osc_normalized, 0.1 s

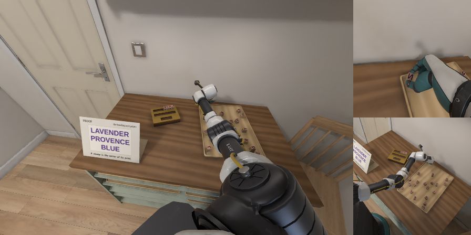R 521 -705 893, 34 4 -94, 14 -99 1, 9, tips 15 29 124, 16 63 125, 7 45 63, -10 41 57, -22 41 52. Base. Head -40 42. Camera 69 -60 1470, 55 -47 -69, -64 -77 1

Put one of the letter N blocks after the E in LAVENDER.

[0.009, 0.021, 0.082, -0.004, -0.002, 0.013, 1.00, 0.000, 0.000, 0.000, 0.000, 0.000, 0.000, 0.000, 0.000, 0.000, 0.000, 0.000, 0.000, 0.000, 0.000, 0.000, 0.000, 0.000, 0.000, 0.000, 0.000]
